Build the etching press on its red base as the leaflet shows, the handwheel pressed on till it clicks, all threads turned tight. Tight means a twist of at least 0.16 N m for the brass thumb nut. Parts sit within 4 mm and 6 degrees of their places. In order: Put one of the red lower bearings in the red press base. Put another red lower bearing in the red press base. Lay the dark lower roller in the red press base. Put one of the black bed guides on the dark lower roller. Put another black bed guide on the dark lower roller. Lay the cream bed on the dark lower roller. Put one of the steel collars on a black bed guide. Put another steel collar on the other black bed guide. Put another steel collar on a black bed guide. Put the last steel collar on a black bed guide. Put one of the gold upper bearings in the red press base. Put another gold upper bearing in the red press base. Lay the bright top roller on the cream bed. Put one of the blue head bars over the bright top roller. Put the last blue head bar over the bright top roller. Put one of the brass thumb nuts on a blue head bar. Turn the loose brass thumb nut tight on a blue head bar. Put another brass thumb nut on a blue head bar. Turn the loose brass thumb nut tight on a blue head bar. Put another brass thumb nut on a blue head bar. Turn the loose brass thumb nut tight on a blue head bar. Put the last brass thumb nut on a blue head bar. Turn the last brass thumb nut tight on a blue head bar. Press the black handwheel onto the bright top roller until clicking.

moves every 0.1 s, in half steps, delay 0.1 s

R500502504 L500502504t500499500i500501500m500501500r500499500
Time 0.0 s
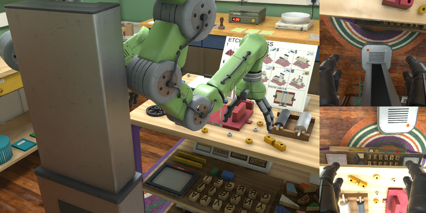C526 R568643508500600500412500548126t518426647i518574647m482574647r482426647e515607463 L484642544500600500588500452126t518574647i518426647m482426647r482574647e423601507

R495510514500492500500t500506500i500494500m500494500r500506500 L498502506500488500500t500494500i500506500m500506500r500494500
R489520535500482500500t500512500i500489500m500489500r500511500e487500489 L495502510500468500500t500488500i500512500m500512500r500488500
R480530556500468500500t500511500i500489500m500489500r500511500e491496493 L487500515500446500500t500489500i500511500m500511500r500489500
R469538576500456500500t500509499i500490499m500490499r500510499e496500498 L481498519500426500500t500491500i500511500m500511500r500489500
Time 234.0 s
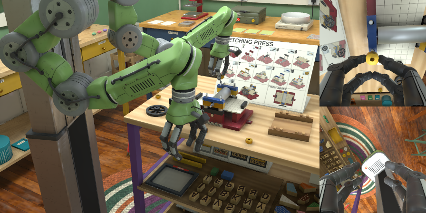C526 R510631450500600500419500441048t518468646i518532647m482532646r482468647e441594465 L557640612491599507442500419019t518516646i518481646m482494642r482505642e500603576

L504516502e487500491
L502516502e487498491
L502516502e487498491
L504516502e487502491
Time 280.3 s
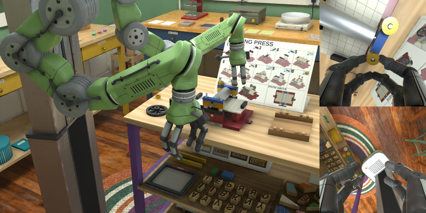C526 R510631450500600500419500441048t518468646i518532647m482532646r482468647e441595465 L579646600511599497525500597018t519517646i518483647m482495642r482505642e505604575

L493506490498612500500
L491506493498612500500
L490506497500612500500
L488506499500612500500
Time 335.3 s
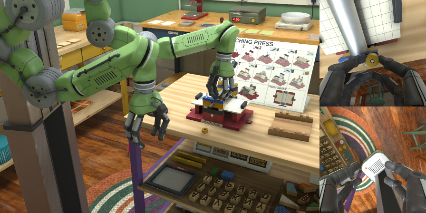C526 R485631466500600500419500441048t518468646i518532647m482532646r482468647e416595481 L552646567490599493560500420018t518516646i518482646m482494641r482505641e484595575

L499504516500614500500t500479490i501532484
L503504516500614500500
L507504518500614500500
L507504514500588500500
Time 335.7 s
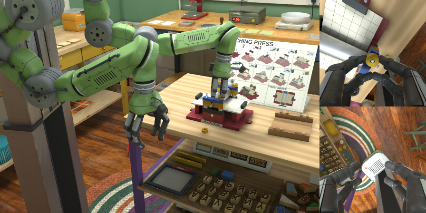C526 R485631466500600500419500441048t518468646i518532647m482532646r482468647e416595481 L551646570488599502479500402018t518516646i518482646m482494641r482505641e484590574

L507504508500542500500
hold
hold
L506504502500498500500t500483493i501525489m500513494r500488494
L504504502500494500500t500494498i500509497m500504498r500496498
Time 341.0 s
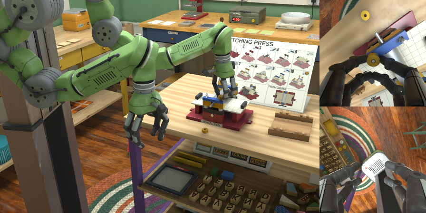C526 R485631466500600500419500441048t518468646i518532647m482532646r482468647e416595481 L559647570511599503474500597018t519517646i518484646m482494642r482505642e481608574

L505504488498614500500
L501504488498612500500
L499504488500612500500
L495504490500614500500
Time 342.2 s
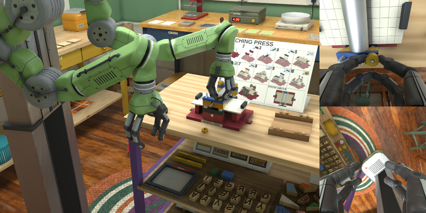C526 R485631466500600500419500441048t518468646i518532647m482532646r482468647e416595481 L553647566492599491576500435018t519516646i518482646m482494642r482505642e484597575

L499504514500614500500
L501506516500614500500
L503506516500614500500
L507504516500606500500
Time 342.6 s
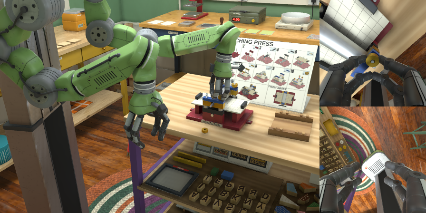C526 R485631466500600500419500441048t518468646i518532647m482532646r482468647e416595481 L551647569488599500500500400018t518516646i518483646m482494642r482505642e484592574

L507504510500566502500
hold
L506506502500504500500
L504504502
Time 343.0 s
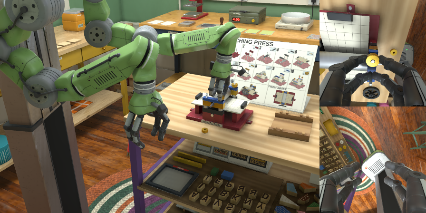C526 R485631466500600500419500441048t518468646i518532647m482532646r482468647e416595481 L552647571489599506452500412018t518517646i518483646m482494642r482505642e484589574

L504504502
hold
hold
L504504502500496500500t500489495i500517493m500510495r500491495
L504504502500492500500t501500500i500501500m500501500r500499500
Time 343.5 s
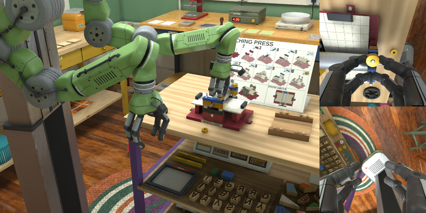C526 R485631466500600500419500441048t518468646i518532647m482532646r482468647e416595481 L552647571489599506451500413018t518517646i518483646m482494642r482505642e484589574

L504506500500482500500t500501500i500499500m500499500r500501500
L502506496500464500500t500501500i500498500m500499500r500501500
L501506492500432500500t500501500i500498500m500498500r500502500
L503506490500402500500t500502500i500498500m500498500r500502500
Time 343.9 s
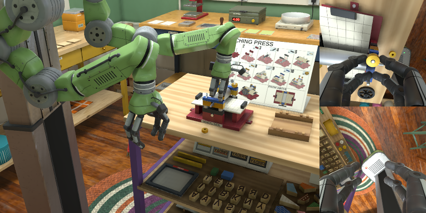C526 R485631466500600500419500441048t518468646i518532647m482532646r482468647e416595481 L552647571489599504465500406023t518519647i518481647m482492643r482507642e484590574

L505504488498390502500t500507500i500493500m500489502r500512502
L507504487498388500500t500506500i500493500m500486503r500514503
L509504487500386500500t500503500i500496500m500487503r500513503
L511506489500386502500m500492502r500509502
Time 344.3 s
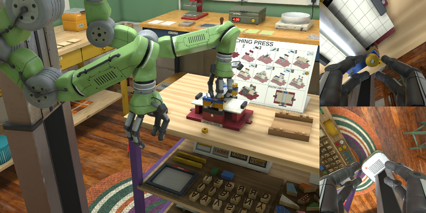C526 R485631466500600500419500441048t518468646i518532647m482532646r482468647e416595481 L552647567489599495541500409034t518525647i518475647m482484644r482516644e484594575

L515504491500388502500i500501500m500496501
L518504495500388500500m500498501r500503501
L520506499500386500500
L520506503500386500500m500499500
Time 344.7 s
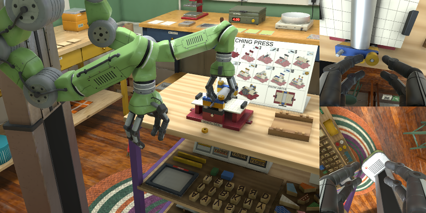C526 R485631466500600500419500441048t518468646i518532647m482532646r482468647e416595481 L554647565496599488596500471035t518526647i518474647m482476646r482525646e483600575

L518504505500388500500
L517506507500386500500
L517506509500386502500
L515504511500388502500
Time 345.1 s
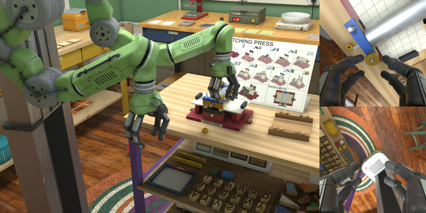C526 R485631466500600500419500441048t518468646i518532647m482532646r482468647e416595481 L558647566506599490585500553035t518525647i518475647m482475646r482525647e481605575

L511504515500388500500
L509506515500386500500
L505506516500386500500
L501504516500388500500
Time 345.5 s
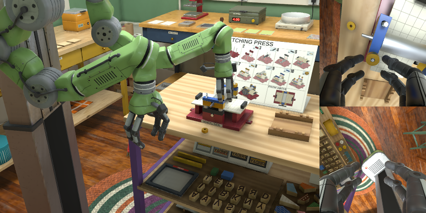C526 R485631466500600500419500441048t518468646i518532647m482532646r482468647e416595481 L560647568512599498516500599035t518525647i518475647m482475646r482525647e481608575

L499504516500388502500
L497506514500386502500
L495506512502386500500
L493506511502386500500
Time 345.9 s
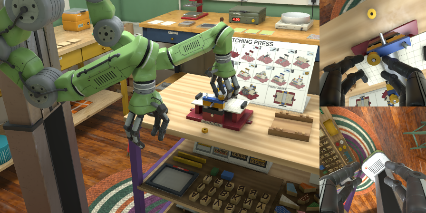C526 R485631466500600500419500441048t518468646i518532647m482532646r482468647e416595481 L559647572509599507437500577035t518525647i518475647m482475646r482525647e482609574

L490506507500388502500
L488506505500388502500
L490506501500388500500
L492506499500394500500
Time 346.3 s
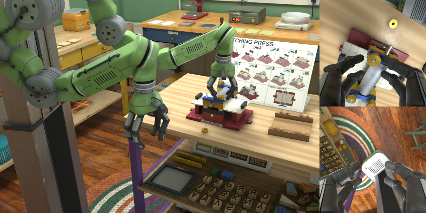C526 R485631466500600500419500441048t518468646i518532647m482532646r482468647e416595481 L556647573500599512400499503035t518525647i518475647m482475646r482525647e484608573

L496506500500434500500
L502508500500478500500
hold
hold
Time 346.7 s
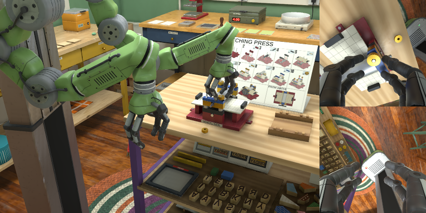C526 R485631466500600500419500441048t518468646i518532647m482532646r482468647e416595481 L554647573495599511411500454035t518525647i518475647m482475646r482525647e486608573

Lt500497500i500503500m500502500r500497500
L506508502500506500500t500491500i500509500m500508500r500492500
L508508503500520500500t500488500i500512500m500511500r500488500
L510506503500538502500t500492500i500511500m500511500r500489500
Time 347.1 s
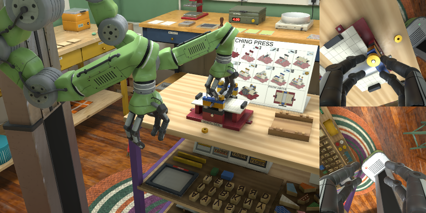C526 R485631466500600500419500441048t518468646i518532647m482532646r482468647e416595481 L554647573495599511410500456028t518522647i518478647m482477646r482522647e486608573

L514506505500568500500t500496497i500506497m500504498r500495497
L518508505500596500500t500487493i500517491m500513493r500486492
L520508503500610500500t500479489i500527484m500522487r500478486
L520506499500614500500t500478489i500527485m500521488r500480488
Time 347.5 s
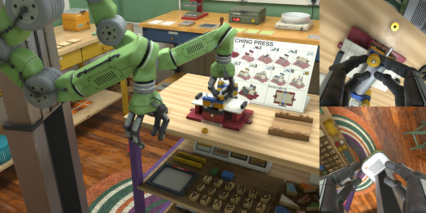C526 R485631466500600500419500441048t518468646i518532647m482532646r482468647e416595481 L556647573501599512401500514019t518519646i518484646m482492642r482507642e484608573

L518504497500612500500t500475489i500529485m500517491r500483492
L518504493498612500500
L515504491498614500500t500476490
L513502489500614498500t500477490
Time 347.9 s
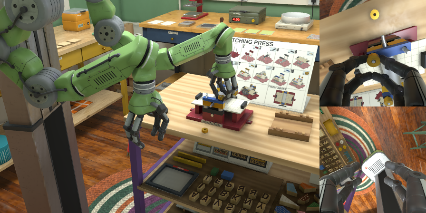C526 R485631466500600500419500441048t518468646i518532647m482532646r482468647e416595481 L558647572508599508436499577018t519518646i518484645m482494641r482504641e482609574

L511504487500612498500
L509504487498612500500
L505504488498612500500
L501504488500614500500
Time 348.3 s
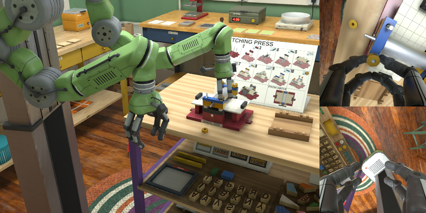C526 R485631466500600500419500441048t518468646i518532647m482532646r482468647e416595481 L559647568511599497526500597018t519517646i518484646m482493642r482504641e481608575

L499504488500614500500
L497504490498614500500
L493504492498614500500t499478490i501531484r500484491
L492504495498614500500
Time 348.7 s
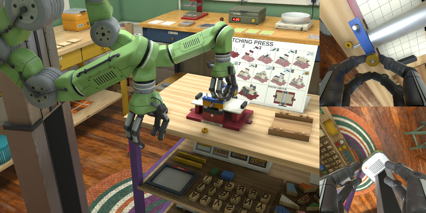C526 R485631466500600500419500441048t518468646i518532647m482532646r482468647e416595481 L558647566506599490585500553018t519516646i518483646m482493642r482504641e482606575

L492504497498612500500t499479490i501532484
L490504501500612500500i501532484
L490504503500614500500i502532484
L492504507498614500500i502532484
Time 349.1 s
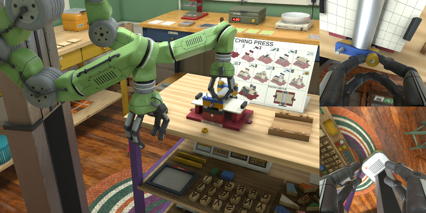C526 R485631466500600500419500441048t518468646i518532647m482532646r482468647e416595481 L554647565496599489592500462018t519516646i518482646m482493642r482504641e483601575

L493504509498614500500i502532484
L495504512500614500500i502532484
L499504514500614500500i502532484
L501504514500614500500i502532483
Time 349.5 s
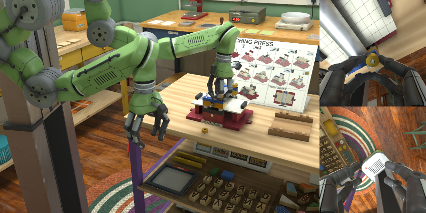C526 R485631466500600500419500441048t518468646i518532647m482532646r482468647e416595481 L552647568489599496532500405018t519516646i518483646m482493642r482504641e484596575

L503504516500612500500i502533483
L507504516500604502500i502532484
L507504510500566502500i502532483
L506504506500524500500i502532483
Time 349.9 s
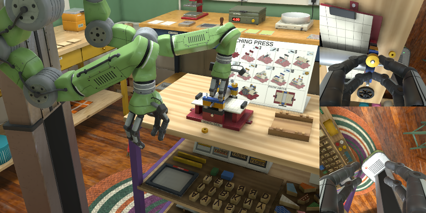C526 R485631466500600500419500441048t518468646i518532647m482532646r482468647e416595481 L552647571489599504461500408018t519516646i518483646m482493642r482504641e484591574

Li502532483
L504504502500500500500i502532483
Lt500484494i502525489m500514494r500488494
L504504502500498500500t500494498i501509497m500505498r500496498
L504504502500492500500t500501500i500499500m500499500r500501500
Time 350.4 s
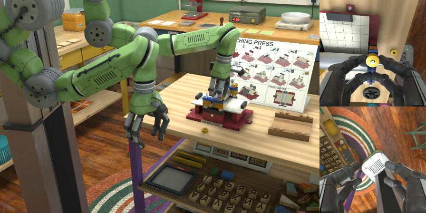C526 R485631466500600500419500441048t518468646i518532647m482532646r482468647e416595481 L552647571489599506452500412018t519517646i518483646m482493642r482504641e484590574

L502504500500480500500r500501500
L502504496500464500500t500501500i500498500m500498500r500501500
L501506492500430500500t500501500i500498500m500498500r500502500
L503506488500400500500t500505499i500495500m500493501r500508501
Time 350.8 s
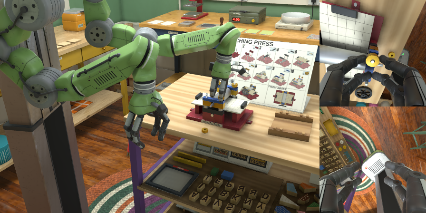C526 R485631466500600500419500441048t518468646i518532647m482532646r482468647e416595481 L551647570489599504472500404023t518519647i518480647m482491642r482506642e484591574

L505506486500386500500t500507500i500493500m500488503r500514503
L509504487498382500500t500505500m500488503r500514504
L511504487498382500500i500498500m500491502r500511503
L513504489500382502500m500494502r500507502e484516499
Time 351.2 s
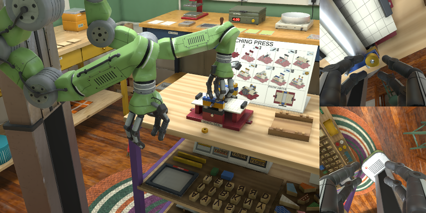C526 R485631466500600500419500441048t518468646i518532647m482532646r482468647e416595481 L552647567490599493554500416036t518526646i518474647m482479645r482520645e484596575

L515506491500382502500i500501500e482514499
L518506497500382500500
L520506499500382500500
L520506503500382500500r500501500
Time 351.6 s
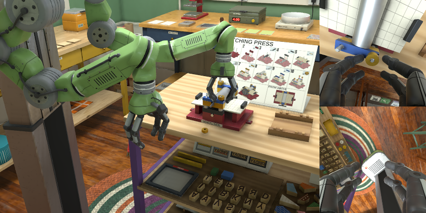C526 R485631466500600500419500441048t518468646i518532647m482532646r482468647e416595481 L555647565499599488599500488035t518526646i518475646m482475647r482525646e483600575

L518506505500382500500
L519504509500380500500
L517504513500380500500
L513504515500382500500
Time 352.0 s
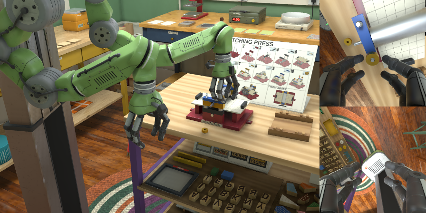C526 R485631466500600500419500441048t518468646i518532647m482532646r482468647e416595481 L559647566508599491571500570035t518526646i518474647m482475647r482525646e481605575

L509506515500382500500
L507506516500382500500
L503506516500382502500
L499506516500382502500
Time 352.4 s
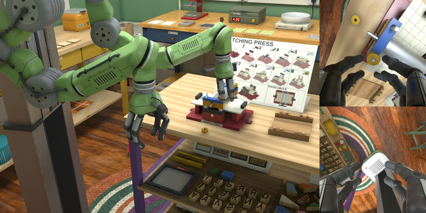C526 R485631466500600500419500441048t518468646i518532647m482532646r482468647e416595481 L560647569512599501491500600035t518526646i518474647m482475647r482525646e481608574

L497504516500382500500
L493504515500382500500
L489506509500382502500
L490506507500390500500
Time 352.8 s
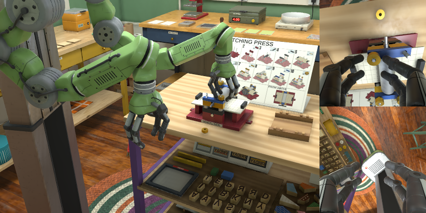C526 R485631466500600500419500441048t518468646i518532647m482532646r482468647e416595481 L558647573507599510417500556036t518526646i518474647m482475647r482525646e482608574

L496506504500432500500
L502506502500476502500
L504506502
L504506502500500500500
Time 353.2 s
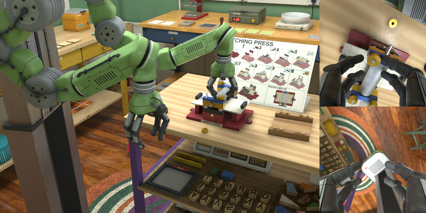C526 R485631466500600500419500441048t518468646i518532647m482532646r482468647e416595481 L556647573502599511401500517036t518526646i518474647m482475647r482525646e484608573

hold
hold
L504506502500504500500t500497500i500503500m500503500r500498500
L506506502500508500500t500492500i500508500m500509500r500492500
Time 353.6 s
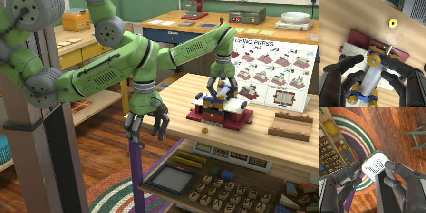C526 R485631466500600500419500441048t518468646i518532647m482532646r482468647e416595481 L556647573502599511401500517035t518526646i518474647m482475647r482525646e484608573

L506504502500518500500t500488500i500512500m500512500r500488500
L508506499500534500500t500489500i500511500m500507500r500488500
L514506499500564500500t500495497i500507497m500507496r500494497
L516508497500590500500t500485492i500520489m500519489r500483490
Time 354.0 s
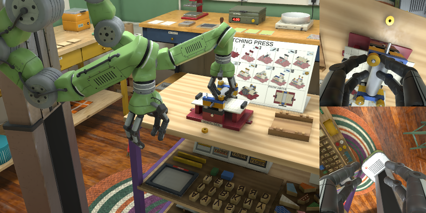C526 R485631466500600500419500441048t518468646i518532647m482532646r482468647e416595481 L557647573504599511407500537021t519519648i518483648m482485647r482514647e483608573

L518508495500600500500t500476486i500533479m500530481r500473482
L515506491500602500500t500475487i500533480m500525484r500475485
L511504489500602500500t499472487i500535481m500523487r500476487
L509504489498602500500t499473487r500477487
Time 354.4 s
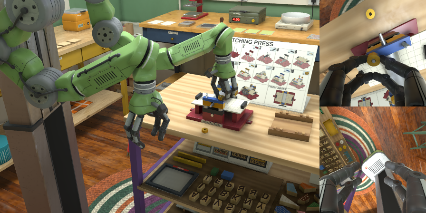C526 R485631466500600500419500441048t518468646i518532647m482532646r482468647e416595481 L559647571510599505457500590017t519518645i518484645m482496640r482506641e482608574

L507504487498602500500i500535480
L505504488500602498500m500523486r500477486
L503504488500602498500
L501504488498602500500
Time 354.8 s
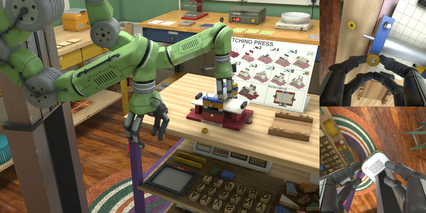C526 R485631466500600500419500441048t518468646i518532647m482532646r482468647e416595481 L559647568511599496531500595017t519517645i518484645m482496641r482506641e481608575

L499504490498602500500
L497504492500602500500
L495504492500602500500
L494504494500598500500
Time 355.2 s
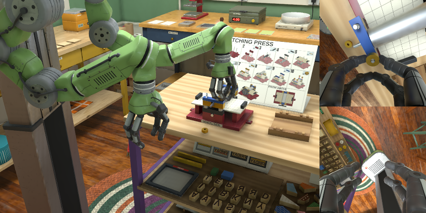C526 R485631466500600500419500441048t518468646i518532647m482532646r482468647e416595481 L557647565505599490588500547017t519516645i518483646m482496641r482506641e481605575

L496504498500582500500t499476488
L496504502500566500500
L496504506500560500500i501538478
L499506510500558500500
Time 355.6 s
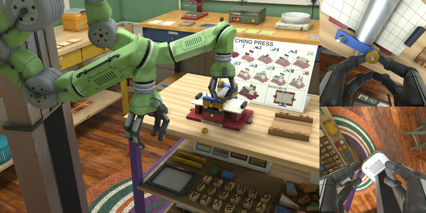C526 R485631466500600500419500441048t518468646i518532647m482532646r482468647e416595481 L555647563498599487600500491018t519516645i518482646m482496641r482506641e483602575

L499506514502556500500t500476489i501540476m500524485r500476485
L501504518502556498500
L504504522502556498500t501477488i500538477m500525485r500475485
L508506523504558498500
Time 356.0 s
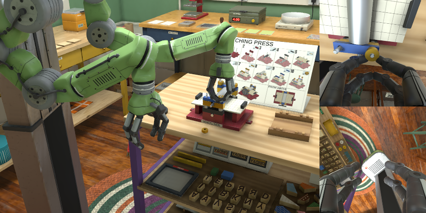C526 R484631466500600500419500441048t518468646i518532647m482532646r482468647e416595481 L552647563493599487587500451011t518512644i518485646m482496641r482506641e483599575

L512504525504558496500
L516502527504554496500i500534479m500526484r500473484
L520502527504534496500
hold
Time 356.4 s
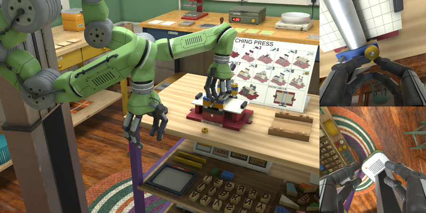C526 R484631466500600500419500441048t518468646i518532647m482532646r482468647e416595481 L549647564489599491562500422001t518508643i518490644m482496642r482506642e483597575

Lt501484491i500530481
L532500520t501486493i500527484m500525485r500474485
Lt501488495i500525486m500523487r500476487
Lt501489495i500524487m500522488r500478488
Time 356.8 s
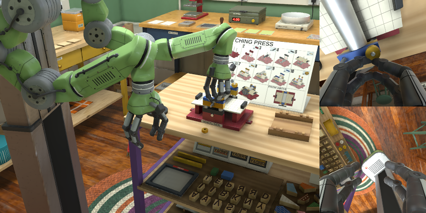C526 R484631466500600500419500441048t518468646i518532647m482532646r482468647e417595481 L549648564489599491560500420000t517503641i518493643m482496642r482506643e483597575

Lt501497498i500514492m500512493r500487493
L530500520t501513503i500496500m500493501r500506501
Lt501523504i500482502m500479503r500519503
L530500520t501523504i500479503m500478504r500520503
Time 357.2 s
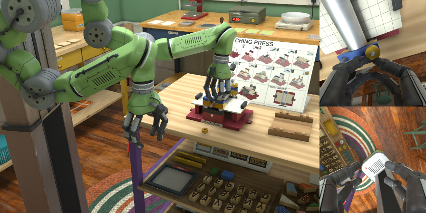C526 R484631466500600500419500441048t518468646i518532647m482532646r482468647e417595481 L549647564489599492560500420004t517509644i518489644m482493643r482509644e483596575

Lt502517502i500484501
Lt501506501i500493501
Lt501500500i500497500
Lt500497500i500501500
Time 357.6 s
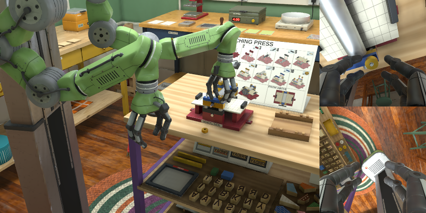C526 R486631467500600500419500441048t518468646i518532647m482532646r482468647e416595481 L554647567490599492560500420043t519530647i518471647m482474647r482526646e485596575

hold
Li500502500
L508504503t500506500i500496500m500494500r500506500
L508502503t500507500i500494500m500493500r500507500
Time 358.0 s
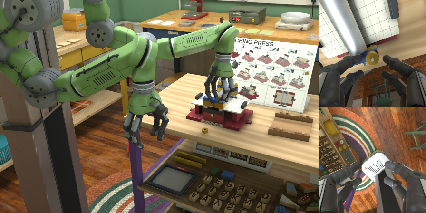C526 R484631466500600500419500441048t518468646i518532647m482532646r482468647e416595481 L552647566491599493560500420039t519527647i518472647m482473647r482527646e484596575

L504490500500496502500
L498472496500488502500
L487470485500466500500
L476484472500438500500
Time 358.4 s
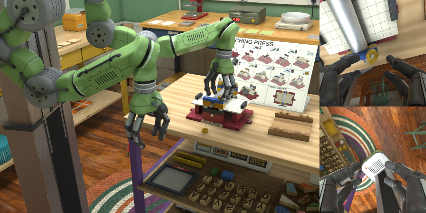C526 R485631466500600500419500441048t518468646i518532647m482532646r482468647e416595481 L552643566490599493563500423051t519534647i518466647m482467647r482533646e484594575

L471500464500418502500
L469506462500408502500
L469518462498408502500
L469536462498408502500
